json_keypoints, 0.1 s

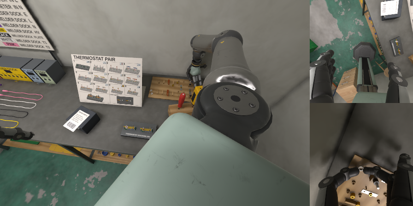R 320 -790 16, -2 1 -100, -89 46 2, 7, tips 0 -14 129, 23 93 137, 0 11 130, -23 88 140. L 398 102 402, 0 0 -100, 0 -100 0, 126, tips 0 76 145, 23 -74 147, 0 -74 147, -23 -74 147. Base. Head -52 52. Camera 100 -62 665, 38 -48 -79, -79 -62 0
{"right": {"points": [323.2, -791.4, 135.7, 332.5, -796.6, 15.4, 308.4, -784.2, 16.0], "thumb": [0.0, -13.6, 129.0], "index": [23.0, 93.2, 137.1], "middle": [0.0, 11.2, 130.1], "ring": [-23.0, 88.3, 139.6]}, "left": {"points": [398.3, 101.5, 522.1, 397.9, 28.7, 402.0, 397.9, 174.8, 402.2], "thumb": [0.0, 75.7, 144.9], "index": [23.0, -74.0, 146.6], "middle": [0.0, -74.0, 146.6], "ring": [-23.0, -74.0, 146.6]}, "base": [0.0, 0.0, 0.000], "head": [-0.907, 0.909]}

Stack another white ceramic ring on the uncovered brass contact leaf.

{"right": {"points": [321.3, -788.8, 146.0, 327.4, -792.4, 25.8, 309.7, -783.2, 26.3], "thumb": [0.0, -11.5, 128.0], "index": [23.0, 93.8, 136.9], "middle": [0.0, 8.6, 128.2], "ring": [-23.0, 86.4, 140.9]}, "left": {"points": [398.0, 102.0, 522.2, 397.8, 29.0, 402.2, 397.8, 175.1, 402.2]}, "base": [0.2, 0.2, 0.000]}
